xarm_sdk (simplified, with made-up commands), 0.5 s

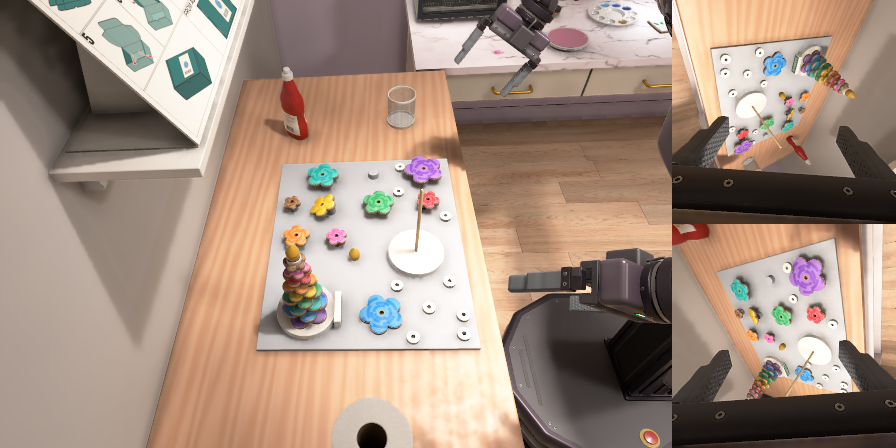R 397 -296 296, 57 18 -80, -82 20 -54, 110. L 405 238 328, 58 -40 -71, 80 10 59, 110. Camera 626 551 856, 8 -63 -77, -100 -4 -7
right.set_servo_cartesian([397.1, -296.4, 296.1, -146.0, 15.1, -94.0])
right.set_gripper_position(850)
left.set_servo_cartesian([404.9, 238.5, 327.7, 140.3, 22.6, 79.8])
left.set_gripper_position(850)

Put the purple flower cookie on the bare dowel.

right.set_servo_cartesian([421.9, -277.1, 308.5, -135.4, 0.7, -67.5])
left.set_servo_cartesian([437.4, 202.6, 320.4, 127.7, -2.2, 50.3])
